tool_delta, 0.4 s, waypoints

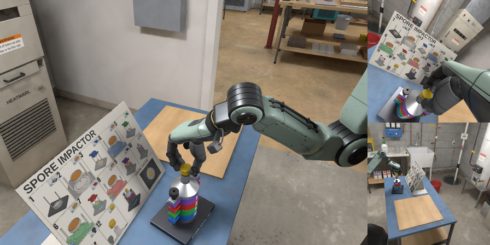R 20 506 526, 0 100 0, -82 0 57, 23, tips 19 35 149, 31 76 150, 8 77 150, -13 51 67. Base. Camera 1520, 2 57 82, 100 -3 0

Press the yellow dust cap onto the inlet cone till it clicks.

R500499504497504500486t502523493i498487496m500490496r500499500
